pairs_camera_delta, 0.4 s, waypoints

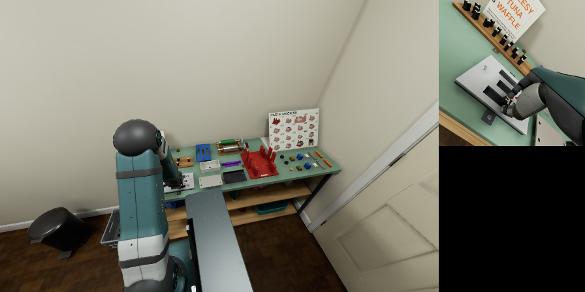R -240 234 885, 3 75 66, -18 -65 74, 9, tips 15 30 125, 15 63 125, 7 44 73. Base. Head -105 41. Camera 797, 0 -75 -66

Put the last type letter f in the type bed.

position x=-20 y=-29 z=-12 rotation rx=-0.5 ry=+0.0 rz=+0.1 grip=+3 thumb thumb_x=+0 thumb_y=-2 thumb_z=+0 index index_x=+0 index_y=+2 index_z=+0 middle middle_x=+0 middle_y=+0 middle_z=+1 | base forward=+0 left=+0 turn_left=+0.1
